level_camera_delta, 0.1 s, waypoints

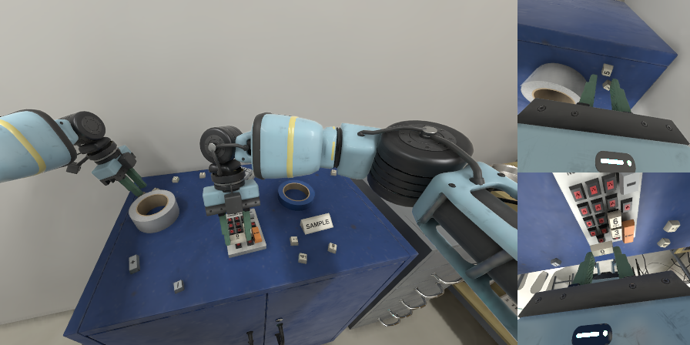R -47 379 251, 10 92 -39, 97 0 26, 36. L -365 397 431, 28 96 5, -14 0 99, 25. Base. Camera 436, 0 62 79, 100 0 0

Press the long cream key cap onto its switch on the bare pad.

R499523499501500500495 L500516503500502500500
